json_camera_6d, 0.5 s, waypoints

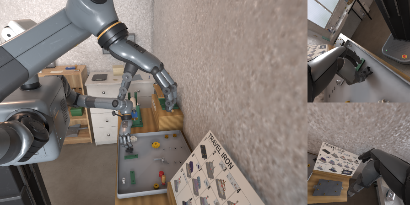R -19 -11 445, -1 90 44, 98 10 -18, 96, tips 17 -13 122, 29 106 123, 6 107 125, -18 107 121. L -155 237 1120, 20 88 44, 12 -46 88, 35, tips 17 -21 123, 26 -73 125, 6 -73 125, -15 -73 121. Base. Camera 775, 1 -90 -44
{"right": {"position": [-0.019, -0.011, 0.445], "rotation": [0.211, -0.430, 0.878, 0.977, 0.103, -0.184], "gripper": 0.096, "thumb": [0.017, -0.013, 0.122], "index": [0.029, 0.106, 0.123], "middle": [0.006, 0.107, 0.125], "ring": [-0.018, 0.107, 0.121]}, "left": {"position": [-0.155, 0.237, 1.120], "rotation": [-0.972, 0.122, 0.202, 0.123, -0.465, 0.877], "gripper": 0.035, "thumb": [0.017, -0.021, 0.123], "index": [0.026, -0.073, 0.125], "middle": [0.006, -0.073, 0.125], "ring": [-0.015, -0.073, 0.121]}, "base": [0.000, 0.000, 0.000]}

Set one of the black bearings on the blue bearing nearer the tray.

{"right": {"position": [-0.019, -0.011, 0.446], "rotation": [0.211, -0.430, 0.878, 0.977, 0.103, -0.184], "gripper": 0.096, "thumb": [0.017, -0.013, 0.122], "index": [0.029, 0.106, 0.124], "middle": [0.006, 0.107, 0.125], "ring": [-0.018, 0.107, 0.121]}, "left": {"position": [-0.155, 0.275, 1.139], "rotation": [-0.969, 0.126, 0.213, 0.132, -0.466, 0.875], "gripper": 0.036, "thumb": [0.017, -0.021, 0.123], "index": [0.026, -0.073, 0.125], "middle": [0.006, -0.073, 0.125], "ring": [-0.015, -0.072, 0.121]}, "base": [0.000, 0.000, 0.000]}
